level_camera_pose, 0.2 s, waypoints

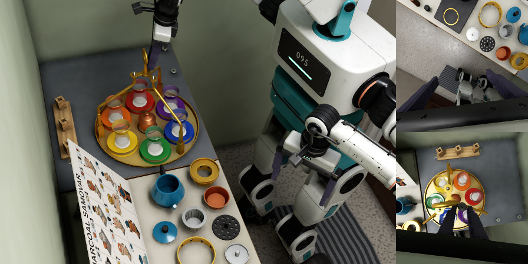R -89 1080 1192, -23 97 0, -1 0 100, 28. L 318 1094 750, 0 100 0, -83 0 55, 128. Base. Camera 1352, 4 76 65, 100 -5 0
R478770548477597500499500600028 L580773437500600500417500555128 B500500500

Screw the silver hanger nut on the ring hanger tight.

R478770548478597493469500595028
